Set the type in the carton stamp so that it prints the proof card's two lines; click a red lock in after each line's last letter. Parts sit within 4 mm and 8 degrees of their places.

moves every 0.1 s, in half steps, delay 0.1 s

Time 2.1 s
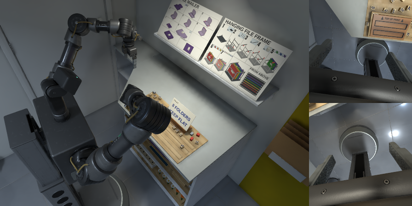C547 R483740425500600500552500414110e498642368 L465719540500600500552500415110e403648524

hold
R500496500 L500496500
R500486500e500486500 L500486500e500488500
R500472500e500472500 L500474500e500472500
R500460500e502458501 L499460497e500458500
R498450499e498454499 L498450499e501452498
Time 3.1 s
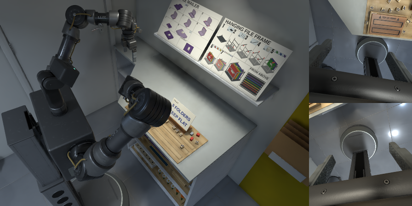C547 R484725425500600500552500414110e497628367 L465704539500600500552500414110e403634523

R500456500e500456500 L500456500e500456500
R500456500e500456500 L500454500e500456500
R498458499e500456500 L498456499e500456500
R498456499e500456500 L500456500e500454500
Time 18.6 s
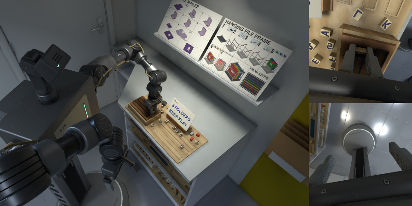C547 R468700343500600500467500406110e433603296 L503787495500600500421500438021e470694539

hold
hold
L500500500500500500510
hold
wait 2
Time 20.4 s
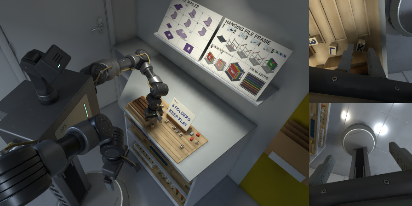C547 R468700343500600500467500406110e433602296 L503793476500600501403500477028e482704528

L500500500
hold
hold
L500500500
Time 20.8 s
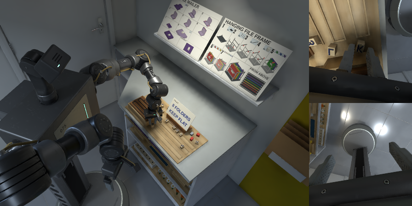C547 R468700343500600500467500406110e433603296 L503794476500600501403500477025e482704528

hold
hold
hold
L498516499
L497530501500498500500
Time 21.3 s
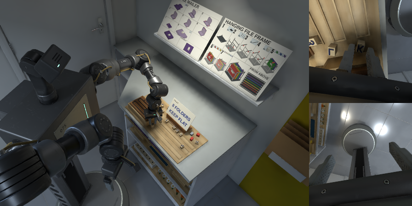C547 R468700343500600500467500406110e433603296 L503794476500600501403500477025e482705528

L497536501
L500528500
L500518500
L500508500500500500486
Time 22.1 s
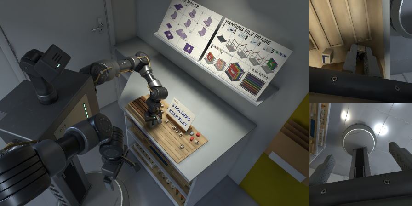C547 R468700343500600500467500406110e433603296 L503801476500600501403500476015e481708527

L500482500
L500460500498504499495
L496426502496518499500
L492402509493536500500
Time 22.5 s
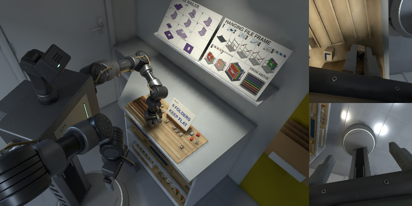C547 R468700343500600500467500406110e433603296 L502796476500600500402500478015e481703529

L482414519487566501500
L473444530482592502500
L466468537479608505500
L466480540478604507500
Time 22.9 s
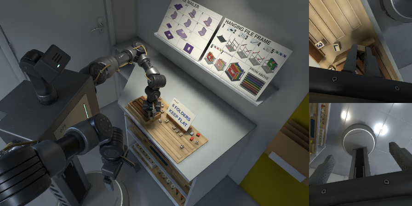C547 R468700343500600500467500406110e433603296 L499781481497600491404499527015e473690538

L469490535484590509500
L476498529487572508500
L484502516494544506500
L489502512498520503500
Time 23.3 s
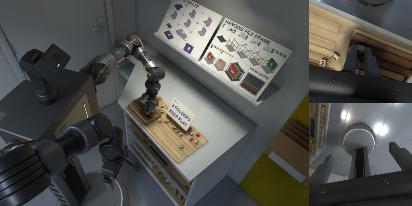C547 R468700343500600500467500406110e433603296 L493779488484598486434500575015e470685540

L494502506
L498502503500502500500
L500500500
hold
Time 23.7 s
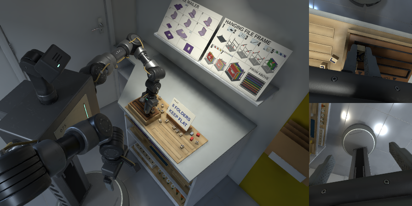C547 R468700343500600500467500406110e433603296 L492780489483598486438500579015e470685540

hold
hold
L498516499
L498532499
L499532497
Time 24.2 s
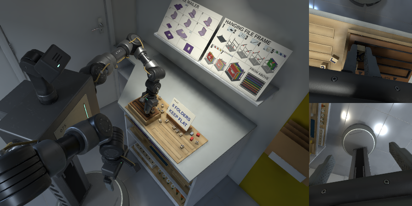C547 R468700343500600500467500406110e433603296 L492781488483598486438500579015e471687540

L502520497
L504510501
L506506502501500498500
L506504499511500488500
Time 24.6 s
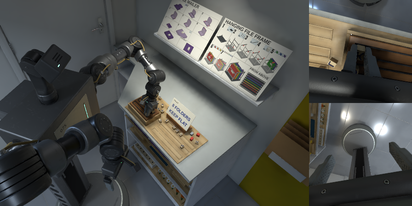C547 R468700343500600500467500406110e433603296 L493785488483598486438500578015e471689539

L501506496520500477500
L499506494521500473500
L498506496516500480500
hold
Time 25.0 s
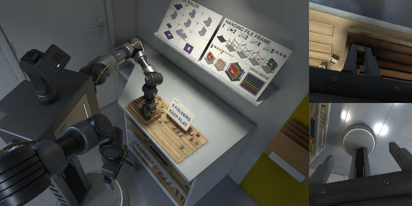C547 R468700343500600500467500406110e433603296 L493786488497600498438500578015e472691538

L500502500502500497500
hold
hold
hold
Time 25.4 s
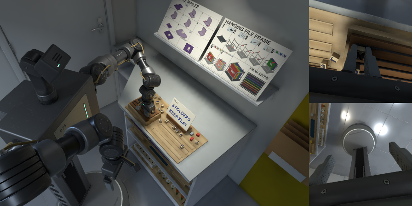C547 R468700343500600500467500406110e433603296 L493787488500600500438500579015e472691538

L498500499500500500510
L499500497500500500506
hold
L500498500
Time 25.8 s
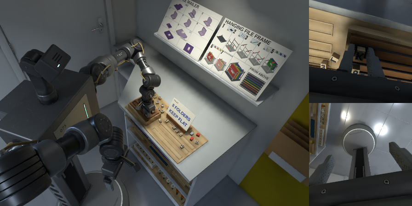C547 R468700343500600500467500406110e433603296 L493787487500600500438500579024e472691538

L499490502
L499474502
L501454498500508500500
L504434498500524500500
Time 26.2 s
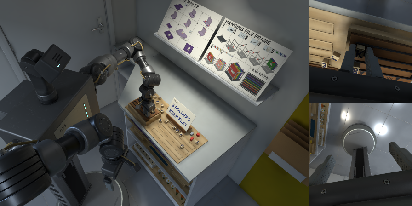C547 R468700343500600500467500406110e433603296 L493782488500600500439500579021e472689539

L512440493500552500500
L525466488500582500500
L537494481502602501500
L544506477500608500500e537526474
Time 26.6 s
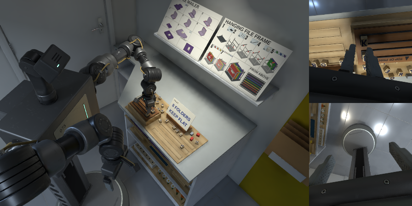C547 R468700343500600500467500406110e433603296 L497774485500600500485500599021e474689538

L551508474500608500500e543516471
L556508470500610500500e552498470
L557508469500608500503e555494465
L563508467501608498500e557488461
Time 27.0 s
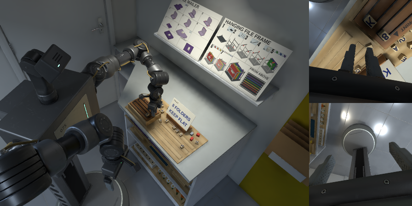C547 R468700343500600500467500406110e433603296 L507776480500600500556500583024e484690531

L567510465499606497500e555490457
L572512464500604500500e558492452
L577514460500602500504e557500447
L584514458500600500500e559502441
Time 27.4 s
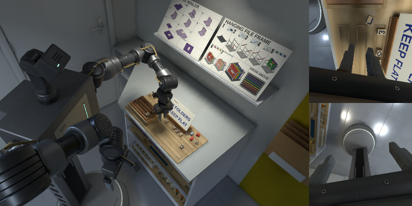C547 R468700343500600500467500406110e433603296 L522779472500600500597500526028e495689522

L593516451498592499500
L603520446500580500500
L611522442501556498504
L620526436501528498500
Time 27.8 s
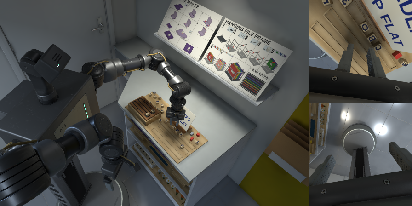C547 R468700343500600500467500406110e433603296 L541782462499600500596501472032e507691505

L626530435
L621536434e558516356
L606536443e550508350
L589534454e536510353
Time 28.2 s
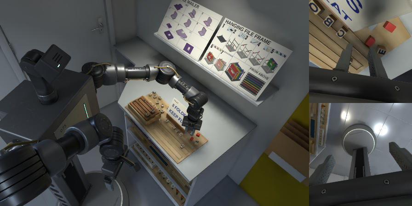C547 R468700343500600500467500406110e433603296 L565789449499600500595501468032e519694477

L562528469
L533522483
L511514495
L502506501498500499500
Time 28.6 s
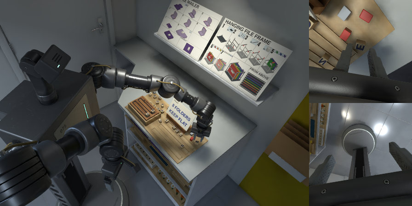C547 R468700343500600500467500406110e433603296 L573793445500600500595500468032e520697460

hold
hold
hold
L500518500500504500496e499506490
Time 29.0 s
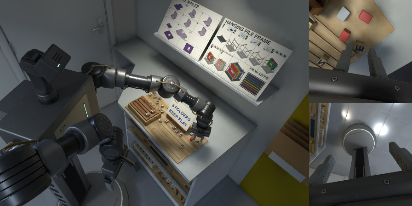C547 R468700343500600500467500406110e433603296 L573794445500600500595500468032e520697461

L499534502500508500500e498514482
L497538501
L498528499
L500516500
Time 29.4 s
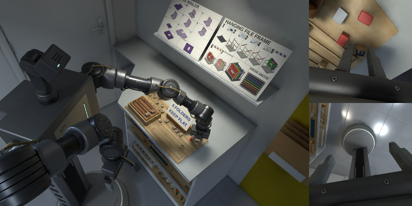C547 R468700343500600500467500406110e433603296 L573800445500600499594500465028e520700457

L500508500500500500489
hold
hold
hold
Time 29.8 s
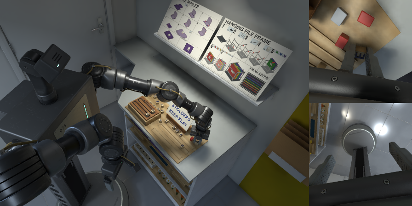C547 R468700343500600500467500406110e433603296 L573801445500600500594500465021e519701456

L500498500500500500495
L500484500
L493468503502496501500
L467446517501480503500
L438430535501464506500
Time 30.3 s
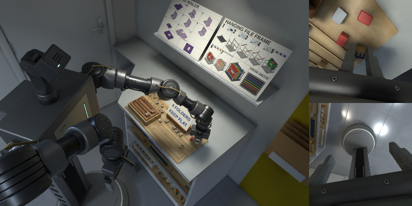C547 R468700343500600500467500406110e433603296 L572797445499600500594501467021e520696463

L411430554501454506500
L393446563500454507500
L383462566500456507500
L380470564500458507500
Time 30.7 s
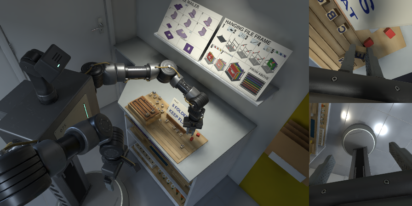C547 R468700343500600500467500406110e433603296 L555785456497600500600503496021e514688493

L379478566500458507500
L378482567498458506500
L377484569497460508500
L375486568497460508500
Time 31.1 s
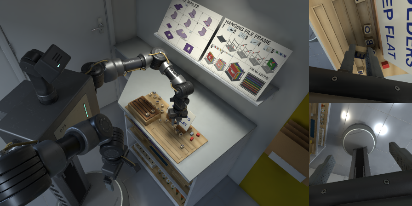C547 R468700343500600500467500406110e433603296 L532780469494600498597506524022e500686516

L377490569498460506500
L377492569498460506500
L379494566498464506500
L384496562498466506500
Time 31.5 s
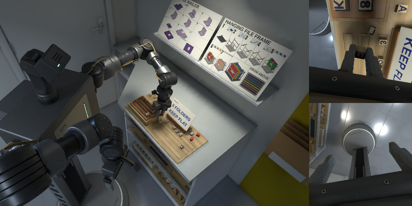C547 R468700343500600500467500406110e433603296 L508778483491599495587510549021e481683534

L406500550497476505500
L430508540498484503500
L461512522
L486514507
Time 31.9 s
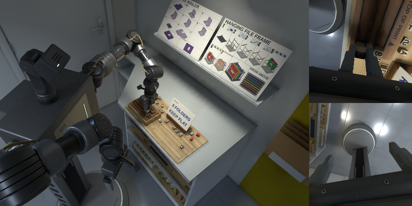C547 R468700343500600500467500406110e433603296 L490779493490599492578513561021e467680542

L500510500
hold
L500500500
hold
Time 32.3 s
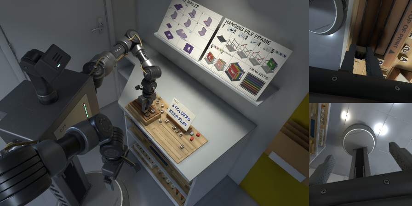C547 R468700343500600500467500406110e433603296 L490780493489599492578513561021e468680542

hold
hold
L500514500
L500528500
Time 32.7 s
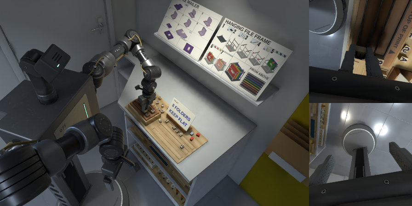C547 R468700343500600500467500406110e433602296 L490780493490599492578513561021e468680542

L500528500
L503516499
L504508501
L506506499501500498500
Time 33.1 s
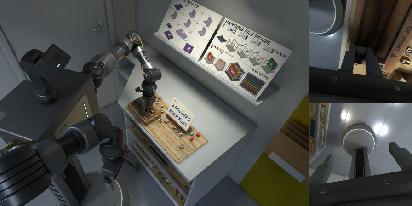C547 R468700343500600500467500406110e433602296 L490785493489599492578513561021e470682541

L504504498506500492500
L502504497510500485500
L501506496513500485500
L499506497511500488500
